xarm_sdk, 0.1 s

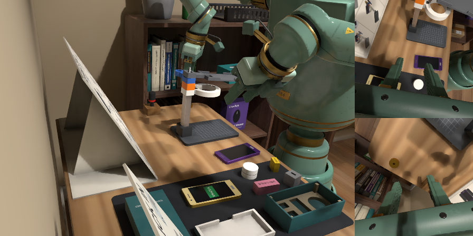R 378 -221 135, 12 -10 -99, 67 75 0, 49. L 442 153 206, 1 -65 -76, -100 0 -2, 40. Base. Camera 837 647 432, -40 -81 -42, -90 42 5
right.set_servo_cartesian([377.8, -221.5, 134.5, 179.7, 9.0, 138.2])
right.set_gripper_position(375)
left.set_servo_cartesian([442.4, 153.1, 206.0, -178.7, -40.2, -91.0])
left.set_gripper_position(309)
base.move(0.0, 0.0, 0.0)

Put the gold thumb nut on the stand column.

right.set_servo_cartesian([364.2, -237.6, 106.2, 179.8, 5.3, 154.2])
right.set_gripper_position(398)
left.set_servo_cartesian([442.5, 153.2, 205.8, -178.6, -40.2, -91.0])
base.move(0.0, -0.1, 0.0)
